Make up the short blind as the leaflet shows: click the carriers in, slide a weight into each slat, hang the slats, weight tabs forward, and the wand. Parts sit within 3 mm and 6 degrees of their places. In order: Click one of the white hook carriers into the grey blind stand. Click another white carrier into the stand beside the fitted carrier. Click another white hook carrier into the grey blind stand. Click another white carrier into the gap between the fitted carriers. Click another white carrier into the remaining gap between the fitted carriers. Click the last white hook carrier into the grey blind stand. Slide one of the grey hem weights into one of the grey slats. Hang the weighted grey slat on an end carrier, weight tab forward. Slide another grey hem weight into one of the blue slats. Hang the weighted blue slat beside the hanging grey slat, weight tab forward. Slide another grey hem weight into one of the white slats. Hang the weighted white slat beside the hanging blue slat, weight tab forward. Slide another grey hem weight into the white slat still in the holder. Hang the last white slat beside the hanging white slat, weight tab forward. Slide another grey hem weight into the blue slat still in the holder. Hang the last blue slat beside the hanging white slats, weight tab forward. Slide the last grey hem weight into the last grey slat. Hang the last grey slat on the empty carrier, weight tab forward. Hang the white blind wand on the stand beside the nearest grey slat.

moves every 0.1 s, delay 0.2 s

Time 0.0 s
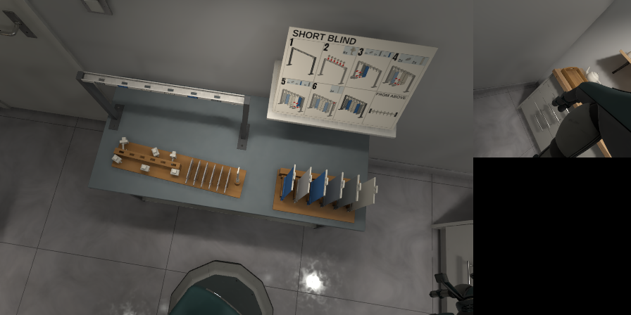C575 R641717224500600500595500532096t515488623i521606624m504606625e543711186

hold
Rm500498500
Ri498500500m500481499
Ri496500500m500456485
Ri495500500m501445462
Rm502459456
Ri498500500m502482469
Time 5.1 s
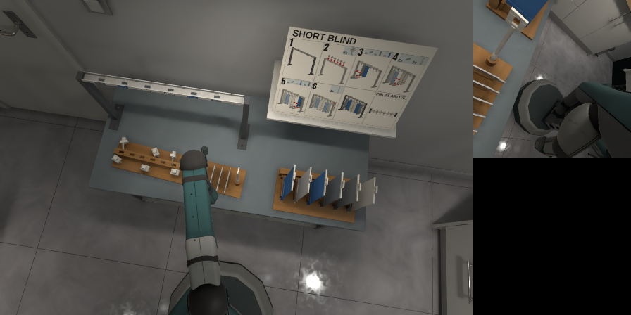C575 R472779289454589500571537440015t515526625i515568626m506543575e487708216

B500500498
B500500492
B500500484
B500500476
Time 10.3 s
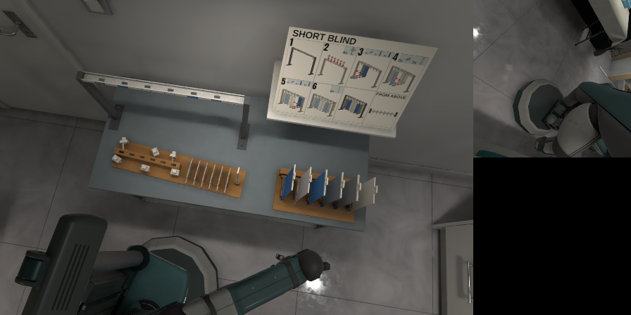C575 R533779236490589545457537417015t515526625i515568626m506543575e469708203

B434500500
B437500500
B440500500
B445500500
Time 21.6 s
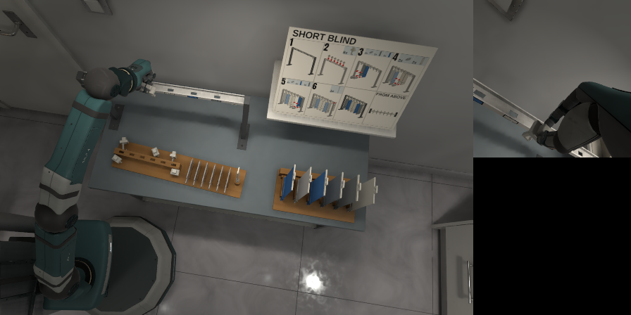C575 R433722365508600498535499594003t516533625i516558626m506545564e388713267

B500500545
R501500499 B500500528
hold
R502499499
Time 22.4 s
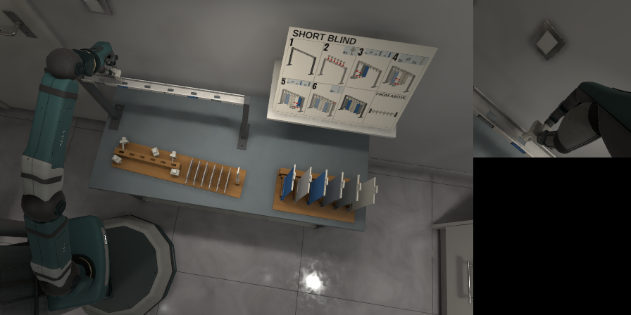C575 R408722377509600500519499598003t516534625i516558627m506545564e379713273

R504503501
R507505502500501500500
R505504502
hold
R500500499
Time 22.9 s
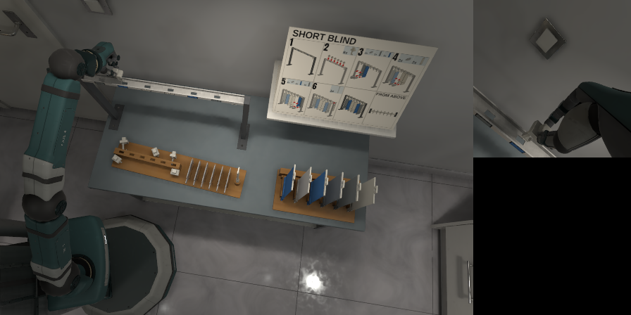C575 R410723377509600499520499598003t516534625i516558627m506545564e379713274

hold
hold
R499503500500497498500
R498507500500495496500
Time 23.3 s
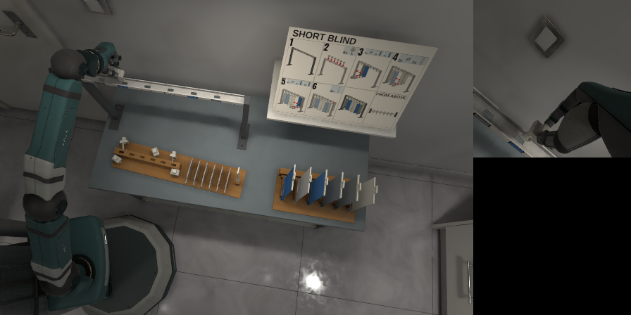C575 R410723377509600499520499598003t516534625i516558627m506545564e380713274

R498509500500496497500
R499510500
R500509500
R500506500
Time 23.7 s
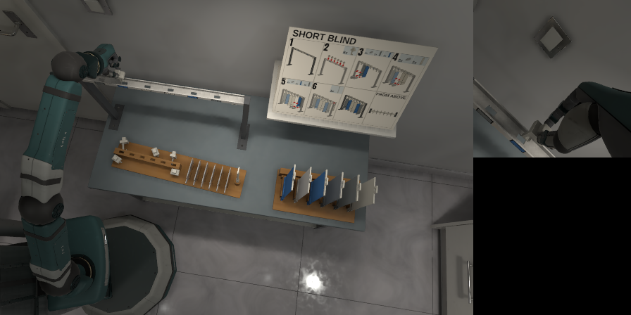C575 R410727377512599500515498599003t516534625i516558627m506545564e378710270

R500503500
R500503500
hold
hold
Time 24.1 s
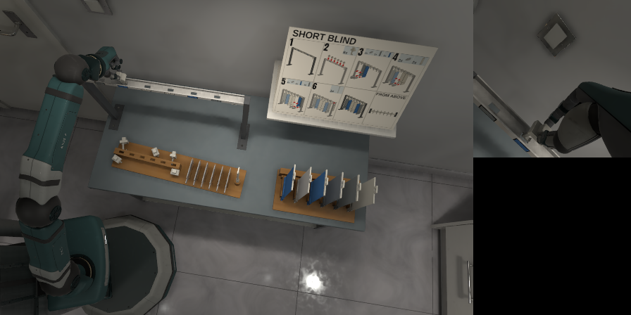C575 R410729378512599500515498599003t516534625i516558627m506545564e378710270

hold
R499504499500499500500
R499508499
R500509500
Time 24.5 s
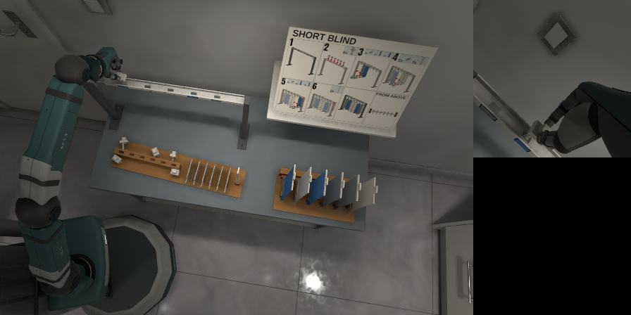C575 R410730377512599500514498599003t516534625i516558627m506545564e378709269

R500509500
R501508500
R501507500
hold
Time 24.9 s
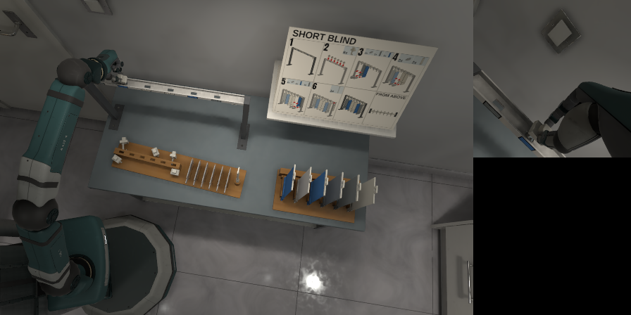C575 R409733377513599500514498599002t516534625i516558627m506545564e377708267

R500502500t501506498i501493498
R500501500t500502499i500498499
Rt500499500i500501500
Rt500497500i500503500
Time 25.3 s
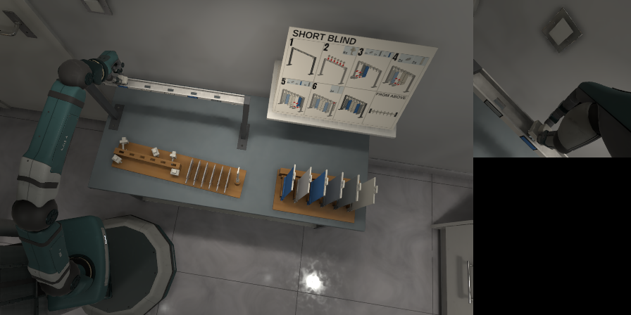C575 R410734377513599500514498599003t516534625i516558627m506545564e377708267

Rt500495500i499505500
R500501500500499500500t500491500i499510499m500501503
Rt500496500i499506499m500500504
R500499500500500500500i500503499m500500505
R501498500t500502500i500499500m500499507
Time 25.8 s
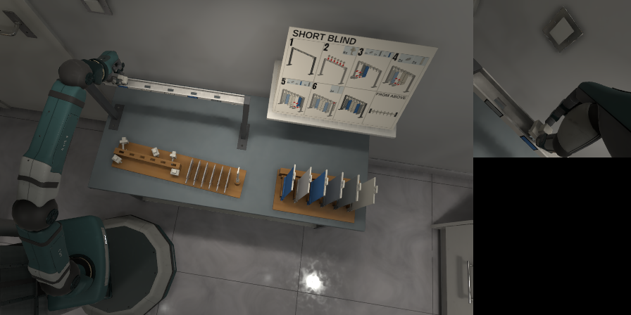C575 R410734377513599500514498599011t515528625i515564626m506545565e377708267

R501493500
R500488500500501501500m500499504
R500490500m500500502
hold
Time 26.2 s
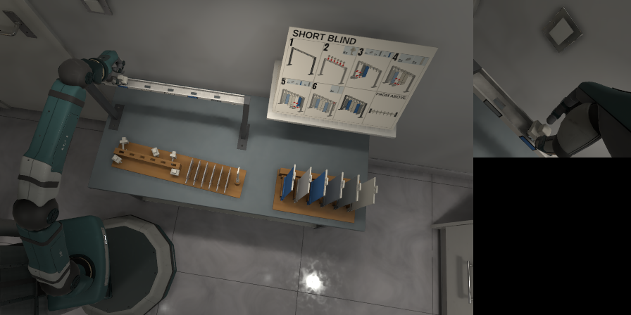C575 R410733378513599500514498599013t515527625i515567626m506544572e377709268

hold
R500500499
hold
Rt499507500i500494500
hold
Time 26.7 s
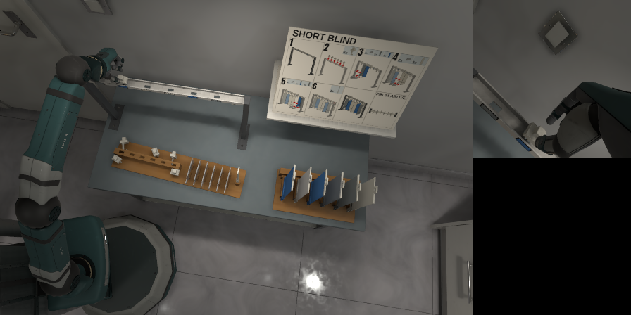C575 R410730377512599499515499599012t515528625i515566626m506544574e378709269

Rt500507500i501493500
Rt500507500i501493500
Rt500506500i501494500
Rt500507499i501493499
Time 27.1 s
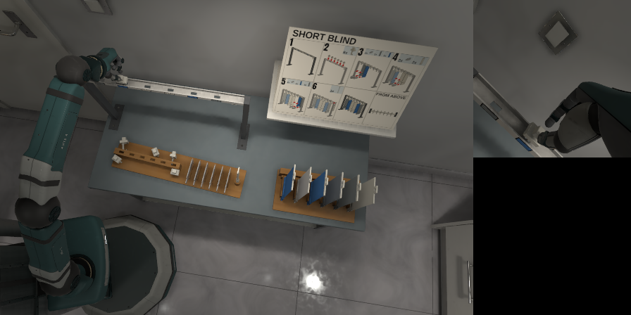C575 R410730377512599499515499599002t515535625i516560626m506544574e378709269

Rt500504499i500496499
R500502500t501508497i501493497m500500499
R500504500t501513495i502488495m500500497
R500507500i502489496
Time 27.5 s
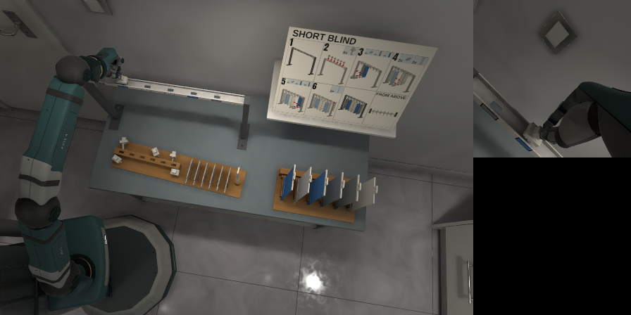C575 R410730377512599500515499599000t515541625i516553625m506544574e378709269

R500511500t501506498i501494498m500500497
R500515500m500500497
R500518501m500500497
R500519501
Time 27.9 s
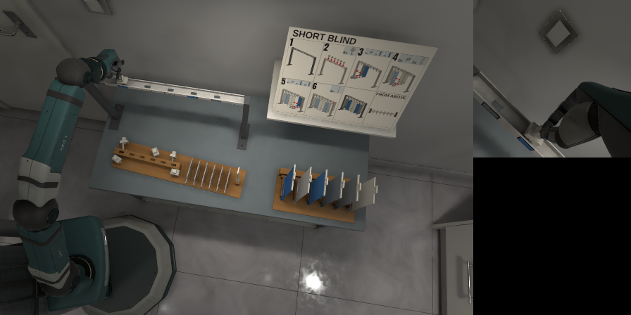C575 R410732377512599501515498599000t514542624i516553625m506544570e377708267

R501518501
R501517500
R501520501t501508498i501493498
R501521501t502508497i502492497
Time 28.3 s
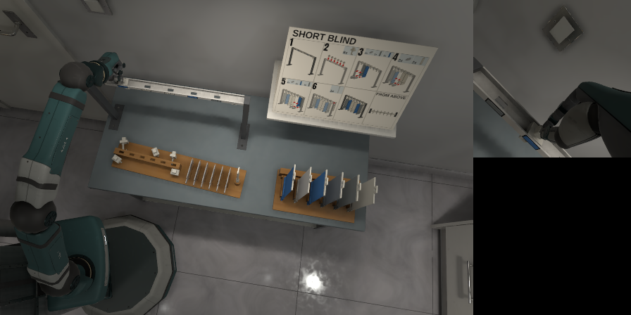C575 R410735377513599502515497599000t514542624i516553625m506544568e377707266

R501520502t502509497i502490497m500500499
R501513502t502510497i502489496m500500498
R501505502
R501495502t502512495i502487495m500500498
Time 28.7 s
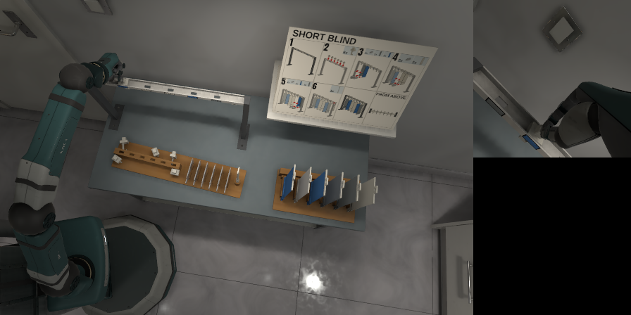C575 R410735377513599502515496599000t514542624i517553625m506544568e377707266

R500486501t502514495i502487495m500501498
R500482500t502511496i502490496
R500486499t502511496i502489496
Rt502512495i502488495
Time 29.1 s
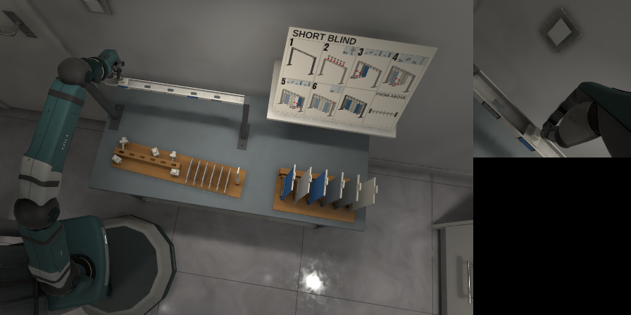C575 R410731378512599500515498599000t514543624i517552625m507545565e378709268

R500498500t502514495i502487495m500500499
Rt502515494i502486494
Rm500500499
R499501499m500500499
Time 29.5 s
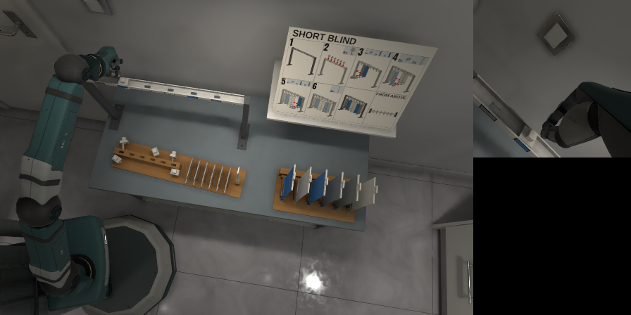C575 R410729378512599500515499599000t515543624i518552625m507545564e378710270

R493503493498500501500t502509496i502491496m500499502
R486506485497499502500t501498499i500501499m500499506
R479512475495499503500t501491500i499507501m500499509
R476519467493500504500t501490500i499509501m500499508
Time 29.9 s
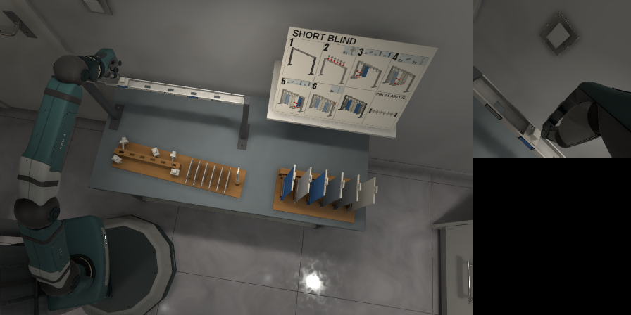C575 R407730375511599497514501599000t514542624i518553625m507544566e376707267

R480531463493503505500t500490501i499509501m500500505
R489542463495505505500t500492501i499507500
R501551469498506503500t500494501i499506500
R512556476500508502500t500495500i499506500
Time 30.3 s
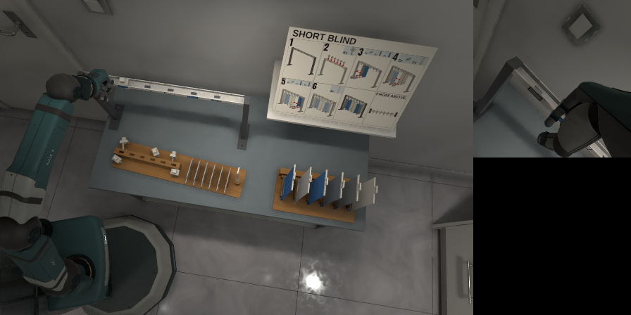C575 R399743359504599489518510598007t515531624i516563626m507543574e371699251

R521558483502509502500t500495500i499505500
R525557487504509501500
R527553489505509500500t500498500
R528548491505508500500i500501500
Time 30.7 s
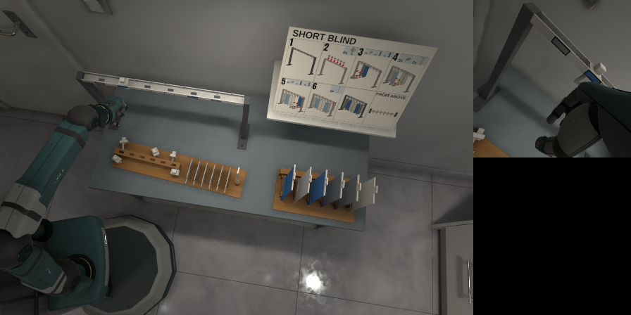C575 R405764352501600490528509596015t515526624i515568626m507544574e371698246

R525540494504507499500
R522532496504506499500
R517523497503504499500
R512515498502503499500
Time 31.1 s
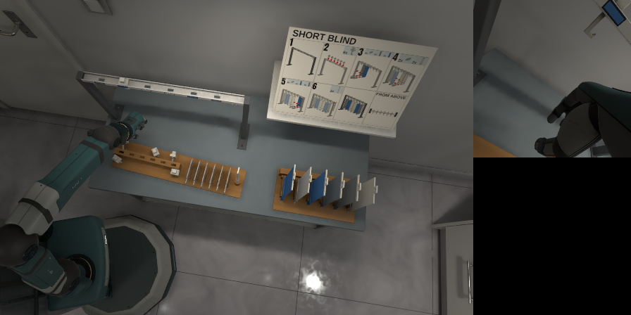C575 R416785349500600498540502592017t515525624i515569626m507544574e375699248

R507508498
hold
hold
hold
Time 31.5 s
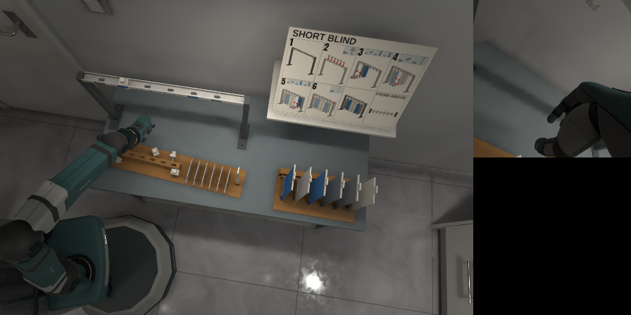C575 R420789349501600499542500591017t515525624i515570626m507544574e376699249

B497500499
B486500497
B472500493
B458500489
B448501487
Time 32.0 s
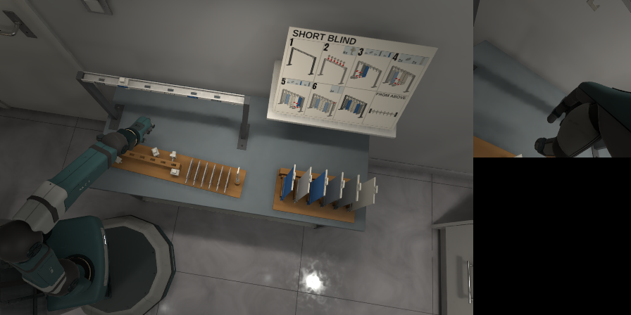C575 R419790348501600499542500591017t515525624i515570626m507544574e374699249

B442501485
B440501486
B443501487
B450501488
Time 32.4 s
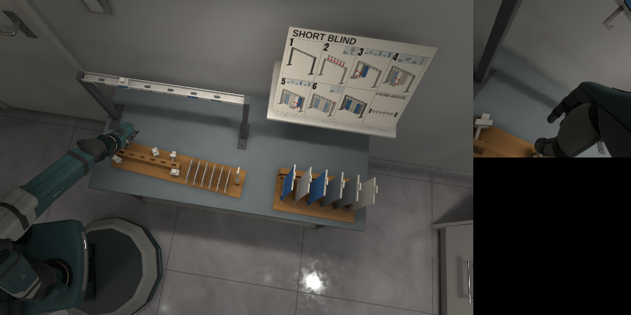C575 R400789341501600499546500589017t515525624i515570626m507544574e348699243

B460500490
B473500494
B488500497
hold
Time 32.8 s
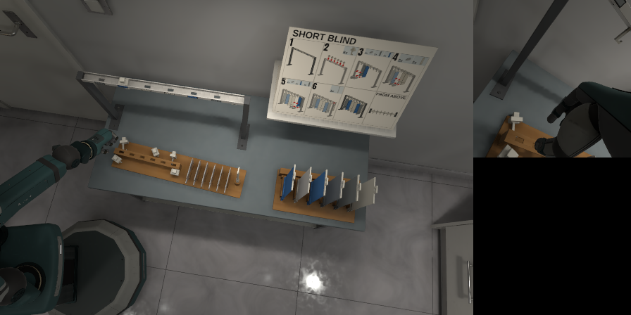C575 R385789337501600499549500587017t515525624i515570626m507544574e334699241

hold
hold
hold
hold
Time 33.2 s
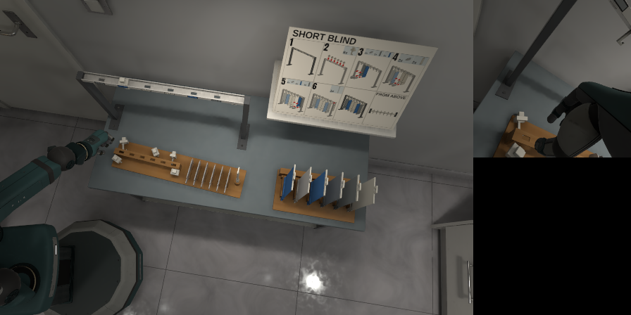C575 R383789336501600499549500587017t515525624i515570626m507544574e331699240

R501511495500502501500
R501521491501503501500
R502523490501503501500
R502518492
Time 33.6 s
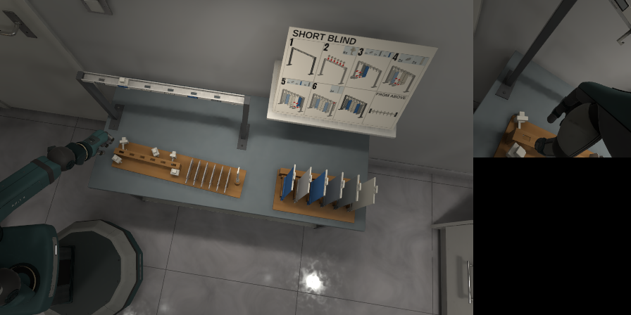C575 R383791335500600499550500587017t515525624i515570626m507544574e331699240

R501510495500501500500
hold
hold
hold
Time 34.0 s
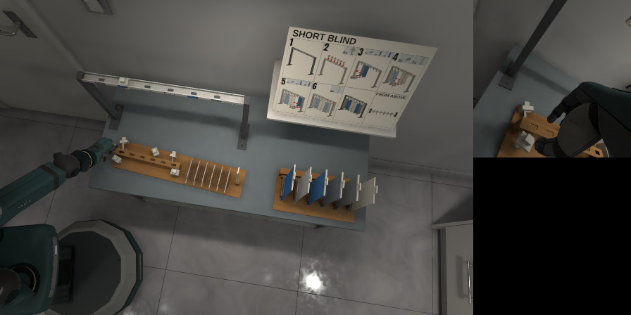C575 R383799332500600500553500585017t515525624i515570626m507544574e332700241

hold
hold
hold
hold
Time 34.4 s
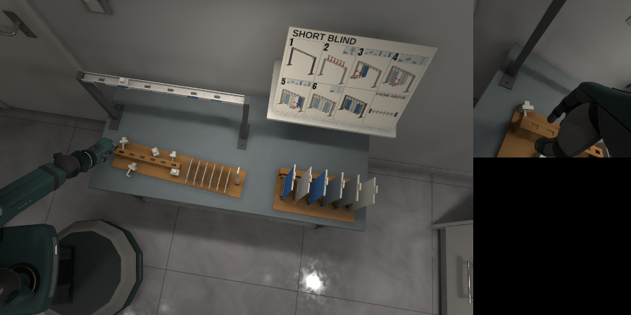C575 R383799332500600500553500585017t515525624i515570626m507544574e332700241

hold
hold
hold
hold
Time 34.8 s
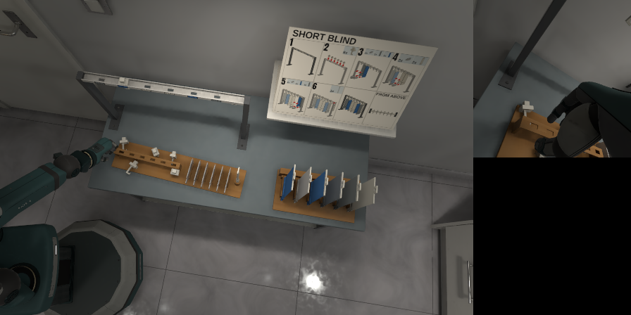C575 R383799332500600500553500585017t515525624i515570626m507544574e332700241

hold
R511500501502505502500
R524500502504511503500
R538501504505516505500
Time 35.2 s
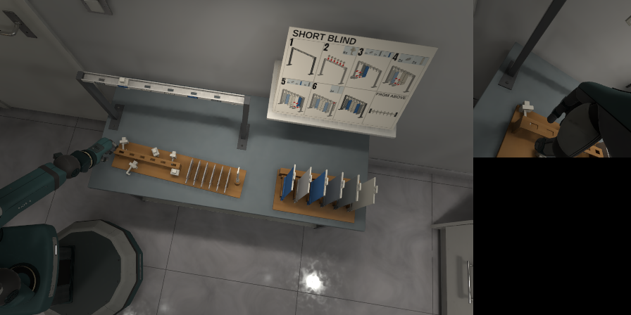C575 R384799332499600500553500584017t515525624i515570626m507544574e333700242

R548501505507520506500
R554501505508522507500
R555500504508521507500
R548500502508518506500
